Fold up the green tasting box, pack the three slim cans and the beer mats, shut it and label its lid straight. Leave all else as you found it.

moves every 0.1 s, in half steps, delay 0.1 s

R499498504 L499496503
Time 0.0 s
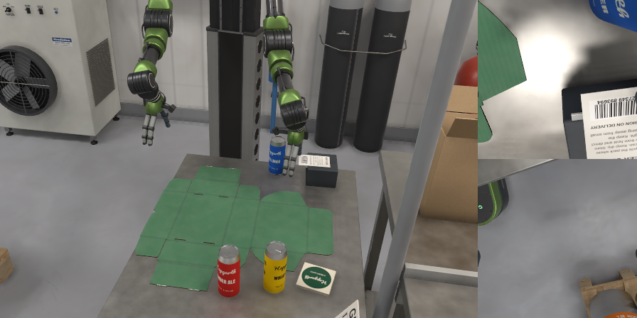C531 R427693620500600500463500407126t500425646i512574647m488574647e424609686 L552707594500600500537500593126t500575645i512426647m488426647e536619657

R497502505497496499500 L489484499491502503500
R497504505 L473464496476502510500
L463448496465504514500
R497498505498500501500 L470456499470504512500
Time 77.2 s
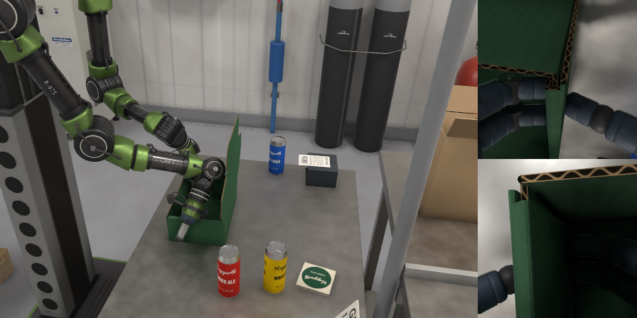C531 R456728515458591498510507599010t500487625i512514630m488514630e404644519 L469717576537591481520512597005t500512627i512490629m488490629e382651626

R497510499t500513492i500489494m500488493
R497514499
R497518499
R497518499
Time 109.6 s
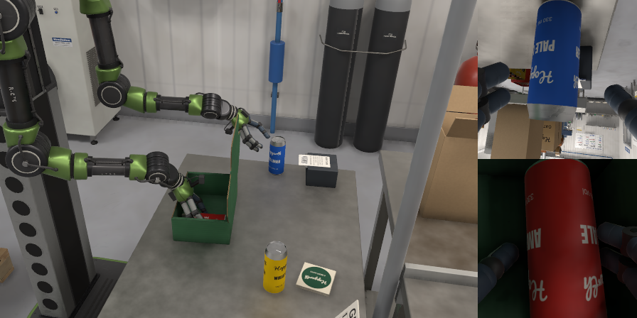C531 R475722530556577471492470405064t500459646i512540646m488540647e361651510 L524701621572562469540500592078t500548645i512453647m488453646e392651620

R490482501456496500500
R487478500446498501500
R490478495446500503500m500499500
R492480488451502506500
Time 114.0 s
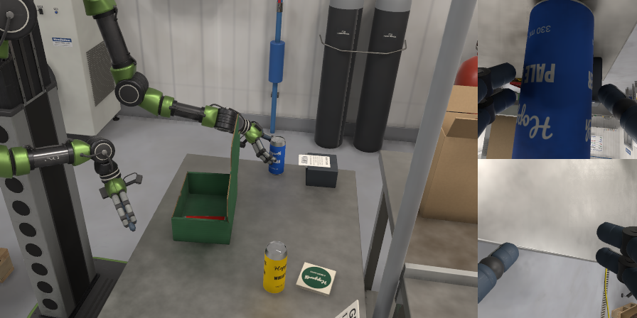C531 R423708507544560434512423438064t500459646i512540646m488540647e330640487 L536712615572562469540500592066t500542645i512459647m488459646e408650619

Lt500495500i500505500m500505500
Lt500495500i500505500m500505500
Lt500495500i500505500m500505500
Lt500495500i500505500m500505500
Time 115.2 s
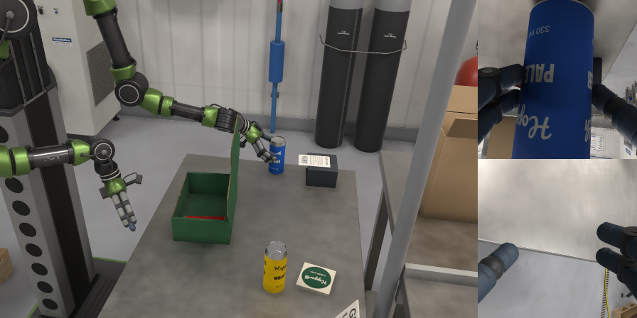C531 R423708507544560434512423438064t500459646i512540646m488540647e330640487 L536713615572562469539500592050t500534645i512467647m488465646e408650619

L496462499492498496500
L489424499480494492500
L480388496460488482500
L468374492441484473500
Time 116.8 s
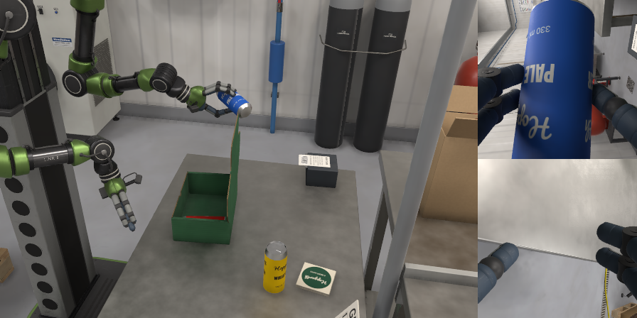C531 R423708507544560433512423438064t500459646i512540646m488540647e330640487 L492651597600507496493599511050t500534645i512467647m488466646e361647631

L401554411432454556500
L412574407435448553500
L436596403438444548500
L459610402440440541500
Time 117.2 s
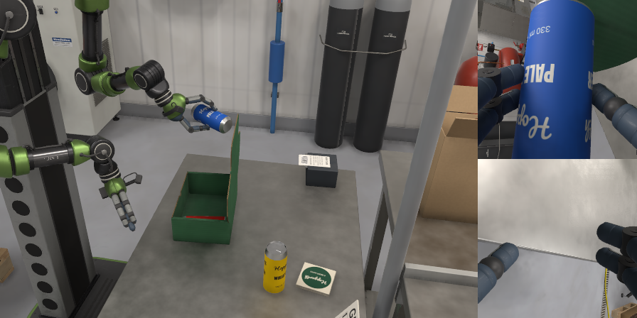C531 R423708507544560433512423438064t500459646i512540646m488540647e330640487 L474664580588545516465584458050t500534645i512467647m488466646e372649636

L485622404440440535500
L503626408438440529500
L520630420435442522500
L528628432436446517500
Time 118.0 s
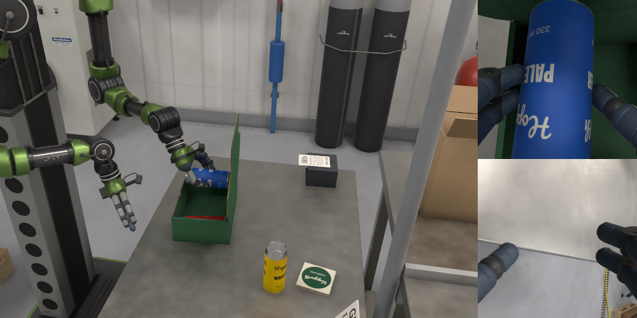C531 R423708507544560434512423438064t500459646i512540646m488540647e330640487 L477702558561577520491531406050t500534645i512467647m488466646e384651625

L500500500497500499500
hold
hold
L499530504
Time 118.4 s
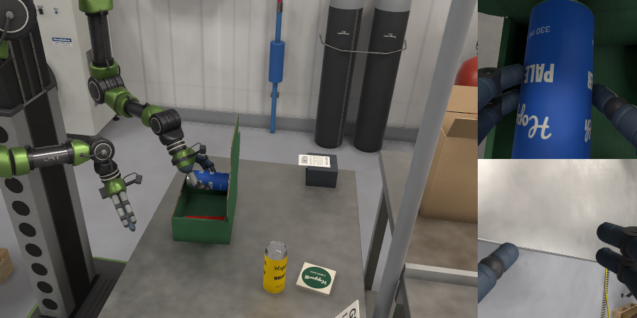C531 R423708507544560434512423438064t500459646i512540646m488540647e330640487 L477703558561577519492529405050t500534645i512467647m488466646e384651625

L501562508
L499586511
L499582511
L499568509
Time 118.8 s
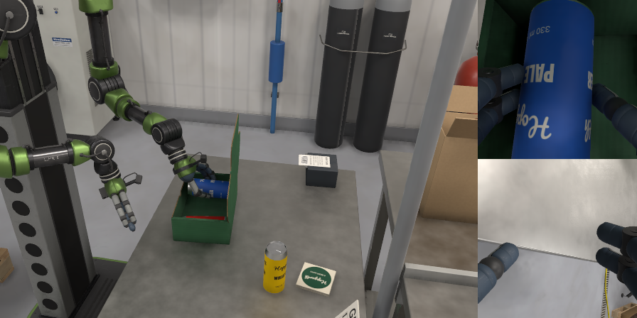C531 R423708507544560434512423438064t500459646i512540646m488540647e330640487 L477715559561577519492530405050t500534645i512467647m488466646e384651624

L498552507t500484496i500514497m500514497
L499528504t500494499i500505499m500505499
Lt500501500i500499500m500499500
Lt500502500i500498500m500498500
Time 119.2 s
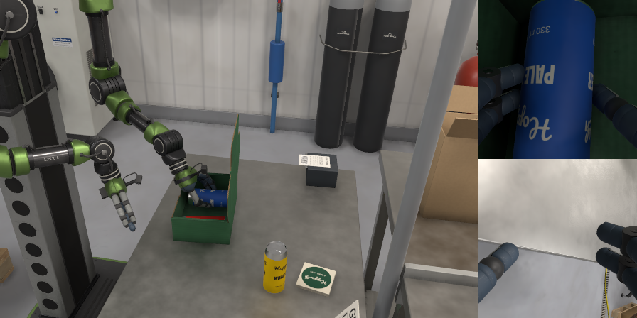C531 R423708507544560434512423438064t500459646i512540646m488540647e330640487 L478722560561577519492529405053t500535645i512466647m488465646e385651624

Lt500503500i500497500m500497500
Lt500504500i500496500m500496500
Lt500505500i500495500m500496500
hold
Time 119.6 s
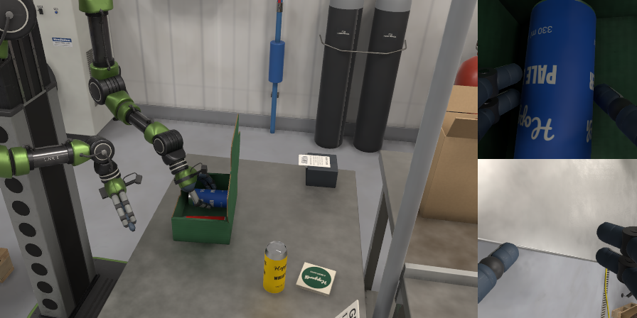C531 R423708507544560434512423438064t500459646i512540646m488540647e330640487 L477722560561577519492529405061t500540645i512462647m488461647e385651624

Lt500502501i500498500m500499500
hold
hold
hold
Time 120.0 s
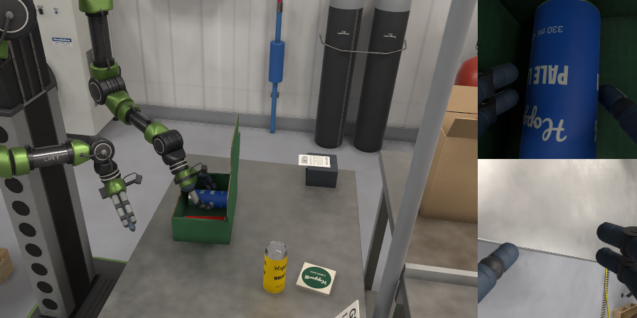C531 R423708507544560434512423438064t500459646i512540646m488540647e330640487 L477722560561577519492530405065t500542646i512460647m488460646e385651624

L498498501
hold
L498496501504500499500
L496490499522502495500
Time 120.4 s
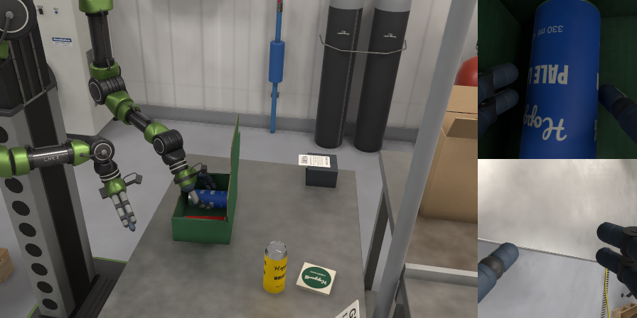C531 R423708507544560434512423438064t500459646i512540646m488540647e330640487 L477722560561577519492530405064t500542646i512460647m488460646e385651624

L492482501544502492500
L491476503554502491500
L491478509553500495500t500498499
L492482515548498499500
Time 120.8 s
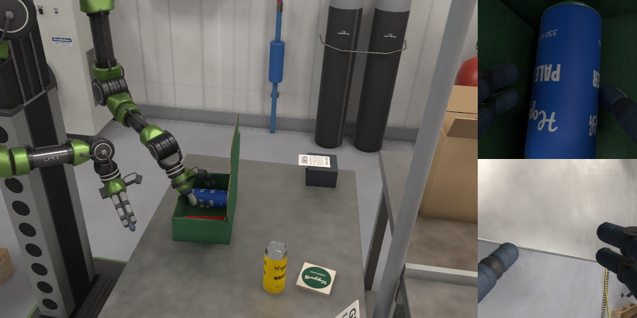C531 R423708506544560434512423438064t500459646i512540646m488540647e330640487 L476719561565566538492555417065t500542646i512460647m488460646e389651620

L495484516542496501500
L497488511530496501500
Lt500501500
L499498503
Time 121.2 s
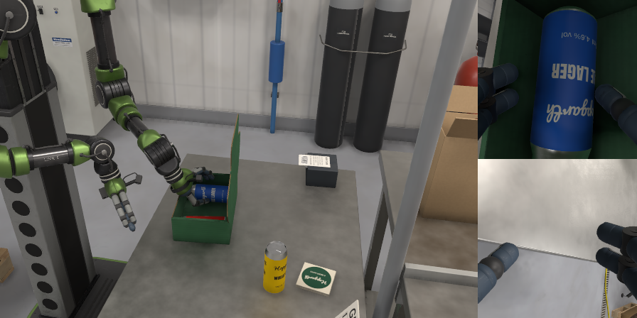C531 R423708507544560434512423438064t500459646i512540646m488540647e330640487 L476716563564557552494571430063t500540645i512460647m488460646e392651615

hold
hold
hold
hold
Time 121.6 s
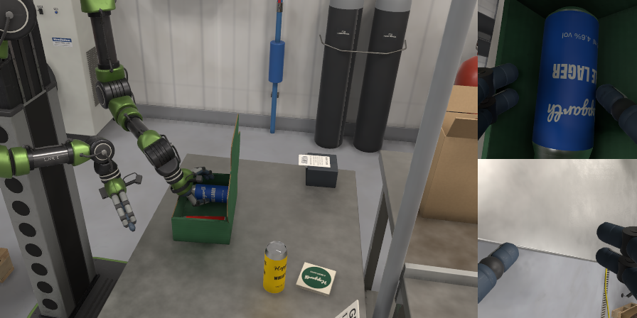C531 R423708507544560434512423438064t500459646i512540646m488540647e330640487 L476716563563557552494571430064t500541645i512460647m488460646e392651615

hold
L499500503
hold
hold
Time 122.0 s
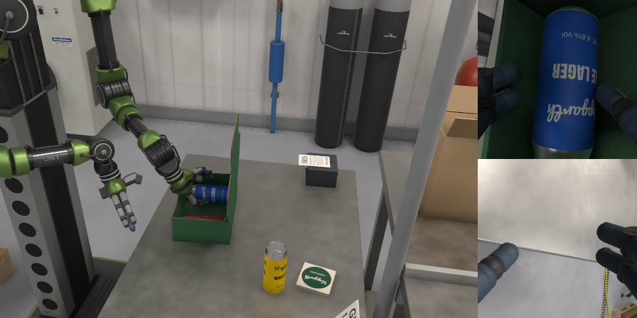C531 R423708507544560434512423438064t500459646i512540646m488540647e330640487 L476716563563557552494571430064t500541645i512460647m488460646e392651615

L481470487
L466440475
L460412482499502496500
R501498497502504499500t500496500i500504500m500505500 L468404504497504492500
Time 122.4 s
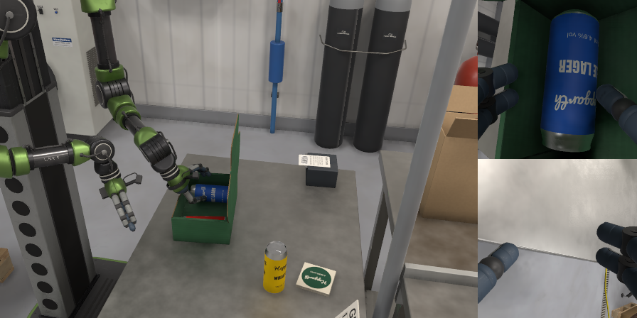C531 R423708506544560434512423438064t500459646i512540646m488540647e330640487 L471708560564557551494571430064t500541645i512460647m488460646e391651616

R518490477511522501500t500493500i500507500m500507500 L477416537494506487500
R537480452523544501500 L483432563492508484500
R553474432532562502500m500504500 L484448585491508480500
R561470418540570499500 L485458602489510474500
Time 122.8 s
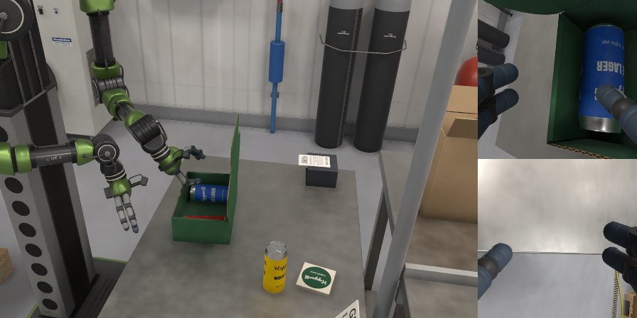C531 R427707501533566433501429430076t500453646i512546646m488546647e329641494 L468696567570554547496568427064t500541645i512460647m488460646e386651625

R565468411544574500500 L485466606489510474500
R567466398550578498500 L487476576493508479500
R570464388554580499500
R569464378556582498500 L498496507
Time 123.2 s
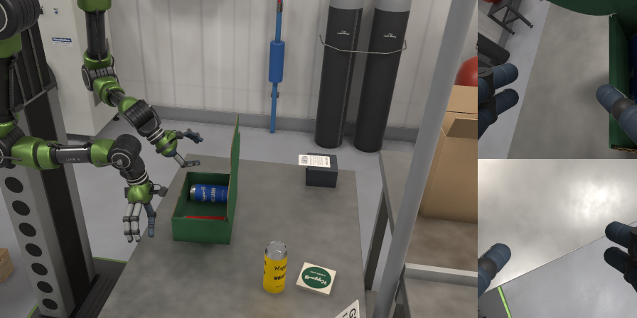C531 R439701483501586450461454420078t500452646i512547646m488547647e348649516 L466690583579547539501564423064t500541645i512460647m488460646e371647644

R570464374558582497500
R566462370560580497500
R562460370562580496500
R556458370565578497500
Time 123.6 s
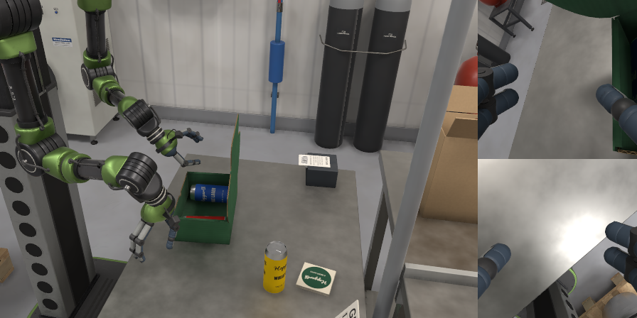C531 R450696464487598483428479434078t500452646i512547646m488547647e369651511 L466690583579546540501564423064t500541645i512460647m488460646e371647644

R554458370565578497500
R552458373566576497500
R552458373566576495500
R549458376566576495500
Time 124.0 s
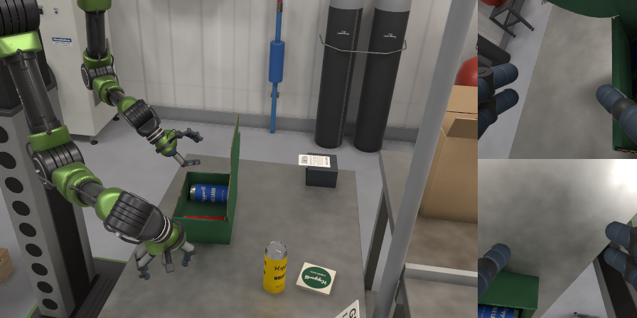C531 R460689443491595530404500471078t500452646i512547646m488547647e389646488 L466690583579546540501564423064t500541645i512460647m488460646e371647644

R547458377566576495500
R546458379566576495500
R542460387562572496500
R532468413547558497500
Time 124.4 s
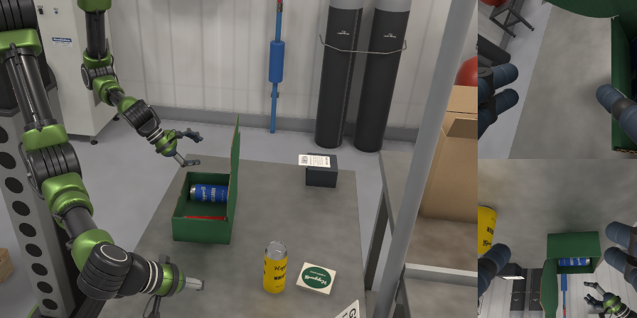C531 R469681421516575564402505519078t500452646i512547646m488547647e397633465 L466690583579546540501564423064t500541645i512460647m488460646e371647644

R522480444531538498500
R509490478515520499500
R504496494
hold
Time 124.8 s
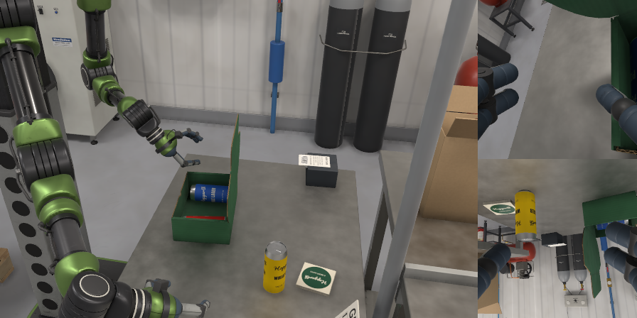C531 R474677411533561572409500542078t500452646i512547646m488547647e399624453 L466690583579546540501564423064t500541645i512460647m488460646e371647644

hold
hold
hold
hold
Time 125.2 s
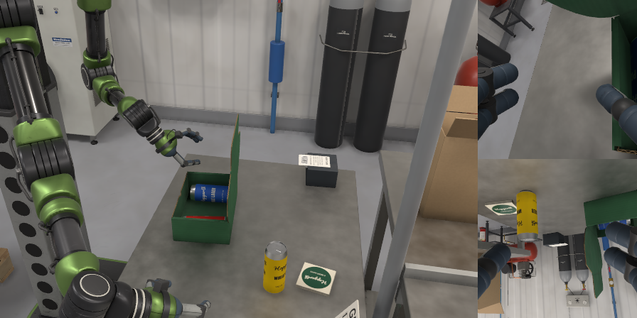C531 R474677411533561572409500542078t500452646i512547646m488547647e399624453 L466690583579546540501564423064t500541645i512460647m488460646e371647644

R497498505
R498496507
hold
hold
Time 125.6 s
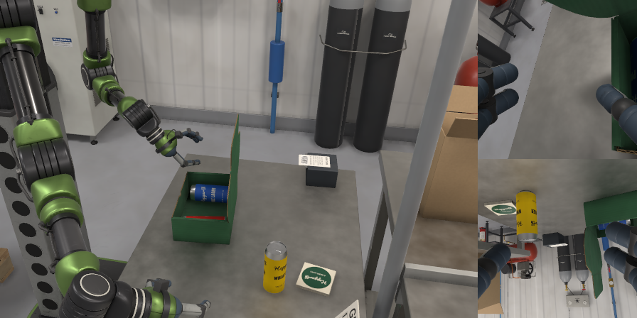C531 R474677411533561572409500542078t500452646i512547646m488547647e399624453 L466690583579546540501564423064t500541645i512460647m488460646e371647644

hold
B500499501
B499496507
B497490520
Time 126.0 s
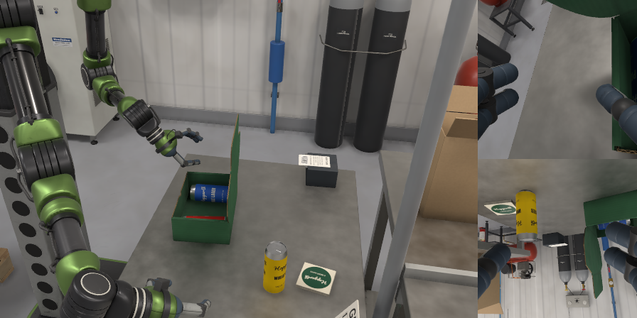C531 R475677412532561572409500541078t500452646i512547646m488547647e400624453 L466690583579546540502564423064t500541645i512460647m488460646e371647644

B495482535
B493475548
B492470558
B491465567
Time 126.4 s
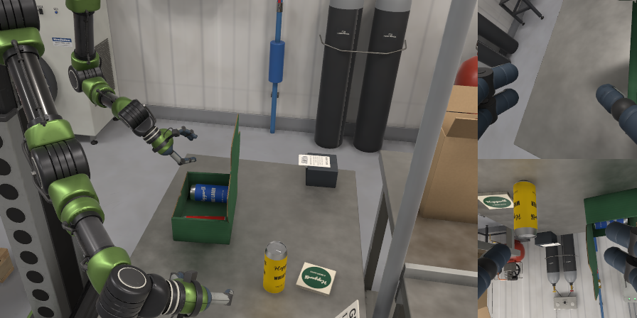C531 R490677420523561576404500529078t500452646i512547646m488547647e410624450 L459690588573546550512564424064t500541645i512460647m488460646e357647636

B491462573
B491461576
B492462575
B492464571
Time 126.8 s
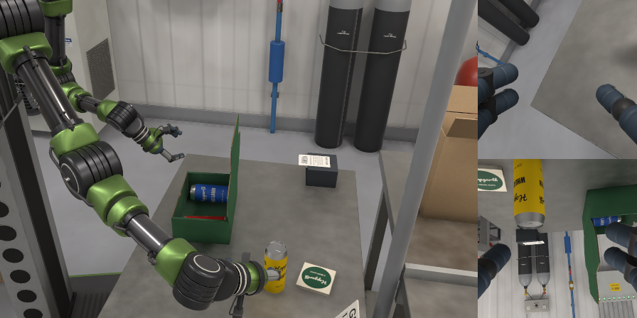C531 R510677433508561579401500510078t500452646i512547646m488547647e424624449 L448690593562546563526564428064t500541645i512460647m488460646e341647623

B492467564
R497498503 B493472554
B494478543
B496485529
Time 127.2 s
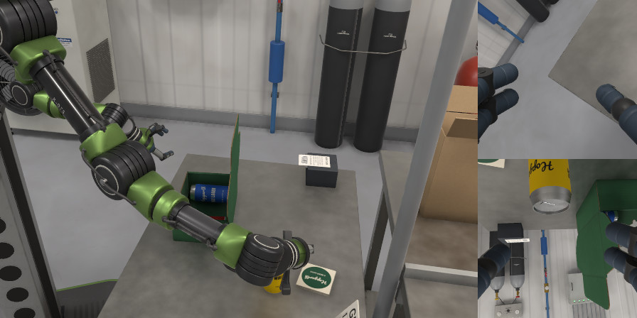C531 R528677451493561579400500491078t500452646i512547646m488547647e443624451 L436690596549546574539564434064t500541645i512460647m488460646e323647603

B498493515
hold
hold
hold
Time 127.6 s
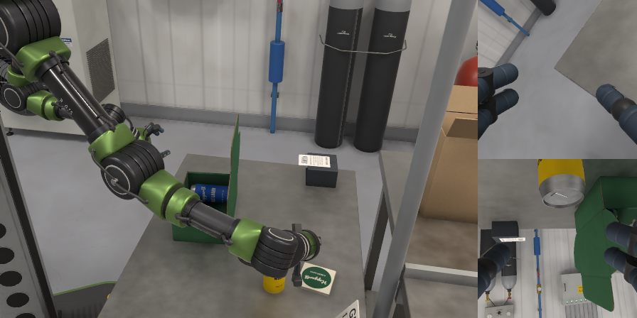C531 R531677454491561578401500488078t500452646i512547646m488547647e445625451 L435690596547546575541564435064t500541645i512460647m488460646e322647600

hold
hold
hold
hold
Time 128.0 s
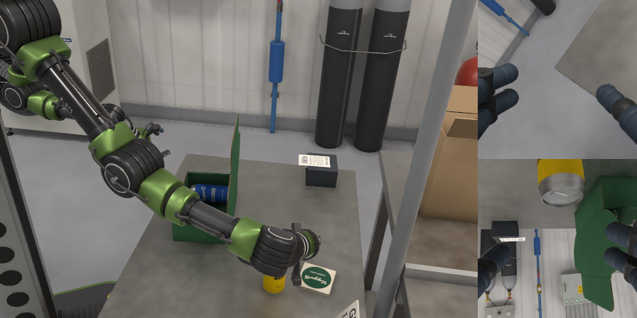C531 R530677454491561578401500488078t500452646i512547646m488547647e445624451 L435690596547546575541564435064t500541645i512460647m488460646e322647600

hold
hold
R496498501
R498508501e502508499 L498510501e502512499
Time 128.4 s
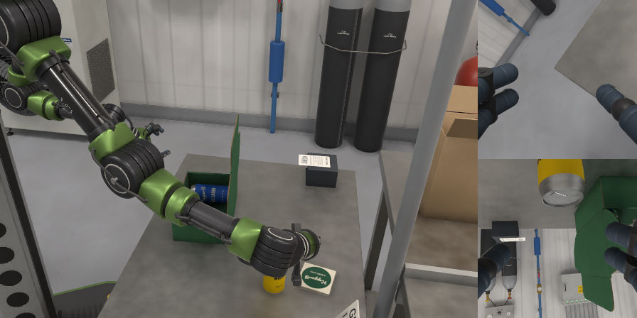C531 R530677454491561578401500488078t500452646i512547646m488547647e445624451 L435690597547546575541564435064t500541645i512460647m488460646e322647600

R497524499e502524499 L498526501e502528499
R498542501e502540499 L498544501e502544499
R498556501e504546499 L498558501e502550499
R499560503e504548499 L498562501e502552499
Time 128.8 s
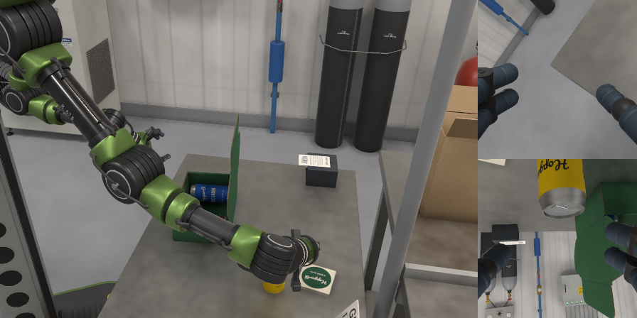C531 R530683454491561578401500488078t500452646i512547646m488547647e445628451 L435696596547546575541564435064t500541645i512460647m488460646e322650600

R497554503e502550499 L498556501e502552499
R496550501e500550500 L496550501e500552500
R496546501e500550500 L496548501e500550500
R496548501e502548499 L496548501e500550500
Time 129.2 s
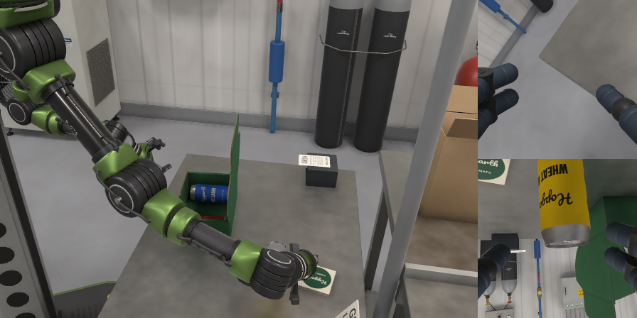C531 R530693454491561578401500488078t500452646i512547646m488547647e445637451 L435706596547546575541564435064t500541645i512460647m488460646e322660600

R498546501e502548499 L498548501e502550499
R498540501e498552501 L498540501e502550499
R498524501e498542501 L498526501e500540500
hold
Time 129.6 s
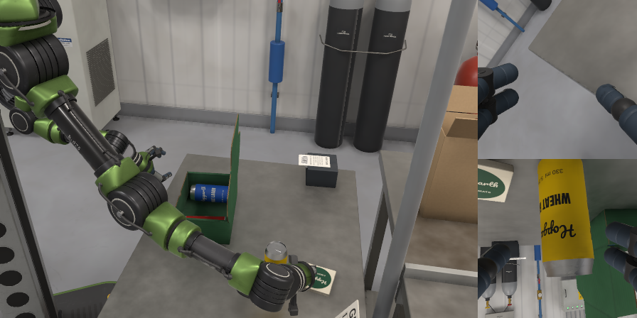C531 R530702454491561578401500488078t500452646i512547646m488547647e445648451 L435714596547546575541564435064t500541645i512460647m488460646e322670600

hold
hold
hold
hold
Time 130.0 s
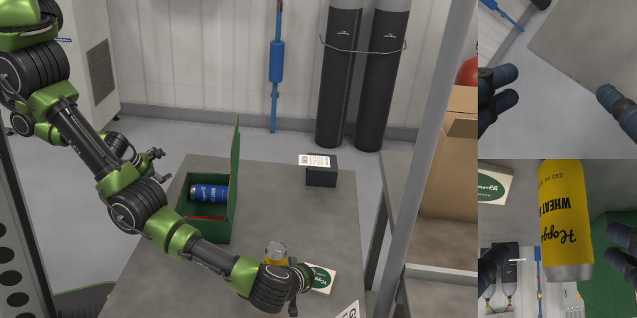C531 R530702454491561578401500488078t500452646i512547646m488547647e445649451 L434715596547546575541564435064t500541645i512460647m488460646e322671600

R492496494
R485496488500498500500
R485496488
R491496492
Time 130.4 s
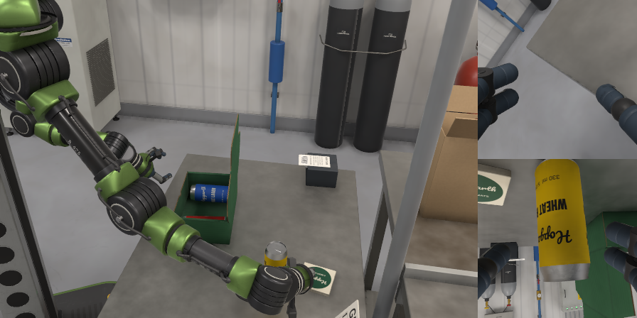C531 R529702453490561578401500488078t500452646i512547646m488547647e445649451 L435715596547546575541564435064t500541645i512460647m488460646e322671600

hold
hold
hold
R494518527
